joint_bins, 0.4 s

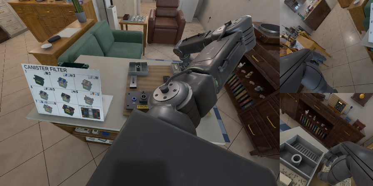R joints 56 116 -99 81 72 -67 134, 63 -773 927, 6 -16 -99, -90 -45 1, 20, tips 12 23 105, 20 55 105, 5 55 105, -9 34 51, -18 33 46. L joints -20 135 38 104 109 -59 44, 513 242 1244, 0 0 -100, -100 0 0, 81, tips 13 10 103, 18 -89 104, 3 -90 105, -11 -90 102, -24 -88 86. Torso joints 741. Base. Head -63 52. Camera 85 -69 1405, 28 -55 -78, -89 -45 0

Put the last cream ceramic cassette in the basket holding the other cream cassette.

125 160 107 167 108 150 152 63 128 128 128 128 128 128 128 128 128 128 127 129 128 128 130 128 128 128 128 128 128 128 255 128 128 128 128 128 128 128 128 128 128 128 128 128 128 128 128 128 128 128 128 128
